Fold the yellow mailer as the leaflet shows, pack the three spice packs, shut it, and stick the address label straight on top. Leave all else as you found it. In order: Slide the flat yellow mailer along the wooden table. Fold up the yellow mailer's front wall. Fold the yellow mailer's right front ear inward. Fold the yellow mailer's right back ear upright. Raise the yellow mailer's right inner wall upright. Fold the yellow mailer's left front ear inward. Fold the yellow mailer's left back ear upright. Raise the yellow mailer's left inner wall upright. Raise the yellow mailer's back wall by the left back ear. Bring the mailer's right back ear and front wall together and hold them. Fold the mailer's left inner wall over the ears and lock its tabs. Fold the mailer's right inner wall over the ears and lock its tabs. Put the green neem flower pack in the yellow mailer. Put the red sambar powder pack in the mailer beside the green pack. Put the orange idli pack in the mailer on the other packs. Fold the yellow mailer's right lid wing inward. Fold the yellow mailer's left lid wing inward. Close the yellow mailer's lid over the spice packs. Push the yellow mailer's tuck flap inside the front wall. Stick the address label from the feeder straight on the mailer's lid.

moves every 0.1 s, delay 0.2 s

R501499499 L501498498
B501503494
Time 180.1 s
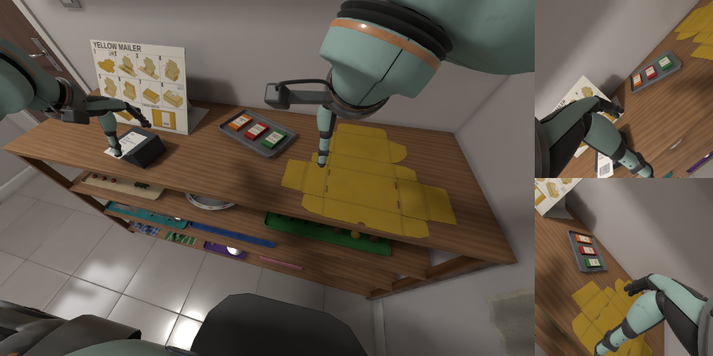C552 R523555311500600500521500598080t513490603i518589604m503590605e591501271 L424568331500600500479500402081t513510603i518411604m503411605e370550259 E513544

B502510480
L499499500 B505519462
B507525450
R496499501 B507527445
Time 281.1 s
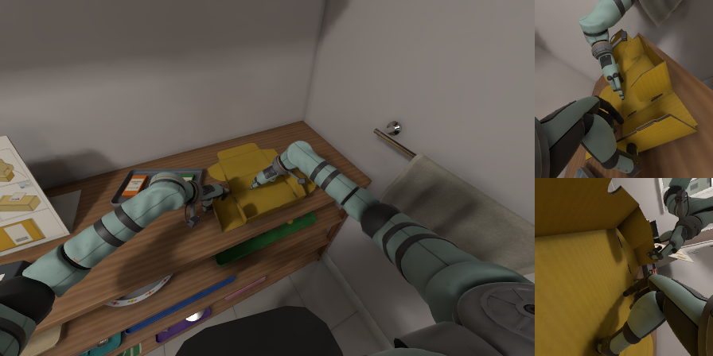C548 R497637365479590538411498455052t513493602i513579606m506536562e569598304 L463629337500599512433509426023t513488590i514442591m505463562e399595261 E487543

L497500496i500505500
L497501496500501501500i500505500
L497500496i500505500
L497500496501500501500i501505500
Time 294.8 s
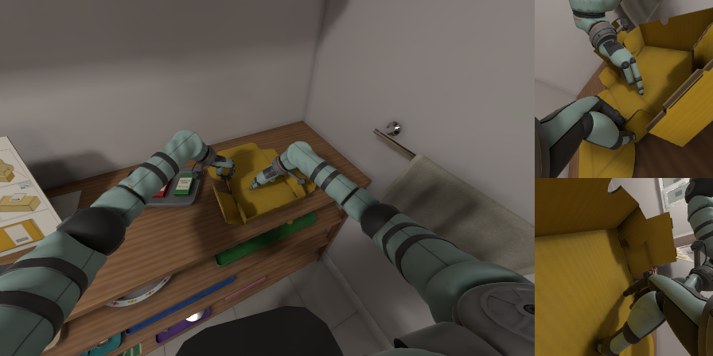C548 R496637365479590538411498455053t513493602i513580606m506536562e569598304 L465629365492600503412495453000t513467604i516457605m505456605e426580286 E487543

hold
Ri503497501
hold
L500497499501499501500
L502494496502499503500
Ri503496501 L504491493503500504500
L504491491503501504500
L505491490503501503500
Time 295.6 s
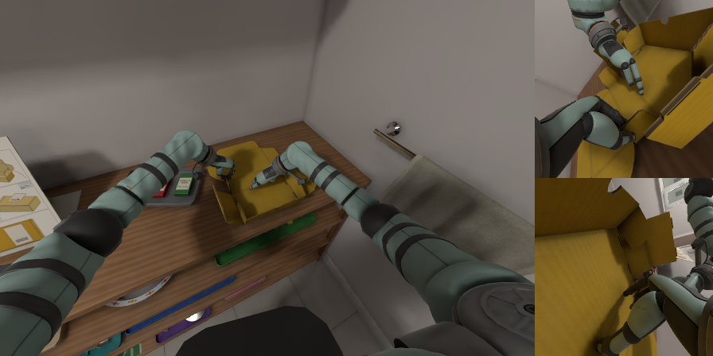C548 R496637365479590538411498455052t513493602i513580606m506536562e569598304 L466628365490599505412494452000t513467604i516457605m505456605e424580285 E487543

L505492490503500503500
L506492489503500503500
L506493489503501503500
Ri502496501 L506494488503501504500
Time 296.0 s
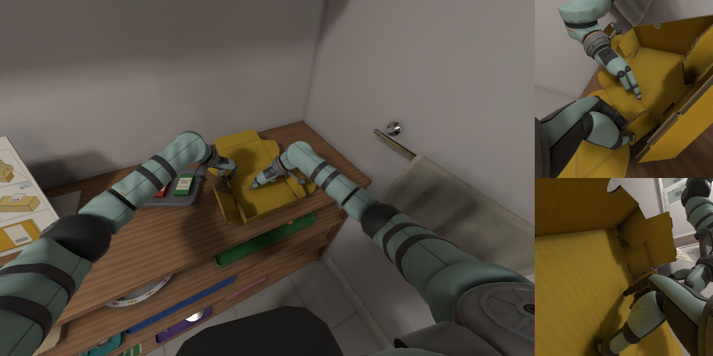C548 R497637365479590537411498455052t513493602i514580606m506536562e569598304 L467625361485598511413491452000t513467604i516456605m505456605e419581283 E487543

L506495488503500504500
L506496488503500503500
Ri501496501 L507498487502501503500
L507499487502501503500
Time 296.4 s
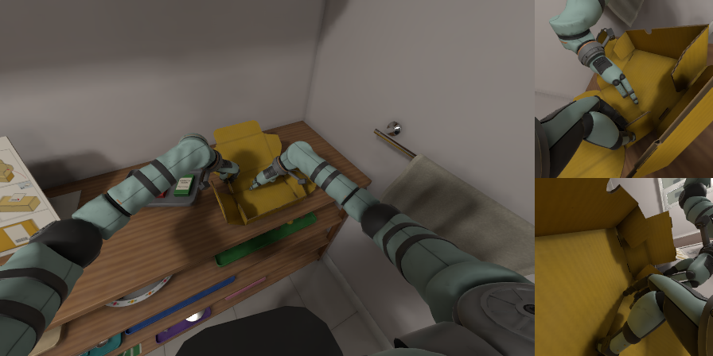C548 R497637364479590537411497455052t513493602i514580606m506536562e569598304 L469624357479596516413489452000t513467604i516456605m505456604e416582281 E487543

L506500488503501504500t503481491i500513494m499506498
Ri501497500 L506501488503501504500
L506503488502501503500
Ri501498500 L506504489502500503500i502514493m501504498
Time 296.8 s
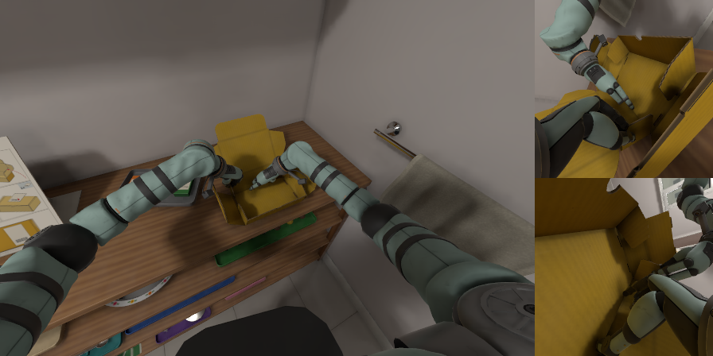C548 R497637365478590537411497455052t513493602i514580606m506536562e569598304 L472624352474594522413487453000t512467604i516456605m504457604e414584280 E487543

L506505489502500504500
L506507488502501504500
Ri501497501 L506508488t503480491i500512495m500504499
L505507491500500501500
